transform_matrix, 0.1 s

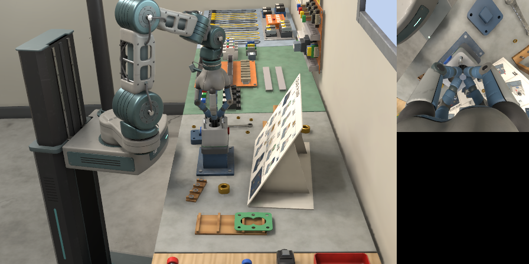R 337 131 977, 0 0 -100, 98 22 0, 13, tips 0 -16 156, 16 0 156, 0 16 156, -16 0 157. Base. Camera 767 -1436 1713, -27 86 -44, 96 27 -5
matrix: -0.216 0.976 0.003 0.337 0.976 0.216 0.004 0.131 0.004 0.004 -1.000 0.977; gripper: 0.013; thumb: 0.000 -0.016 0.156; index: 0.016 0.000 0.156; middle: 0.000 0.016 0.156; ring: -0.016 0.000 0.157
base: 0.000 0.000 0.000

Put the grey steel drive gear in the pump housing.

matrix: -0.216 0.976 0.003 0.337 0.976 0.216 0.005 0.131 0.004 0.004 -1.000 0.972; gripper: 0.000; thumb: 0.000 -0.007 0.152; index: -0.001 0.000 0.147; middle: 0.000 0.000 0.148; ring: 0.000 0.000 0.148
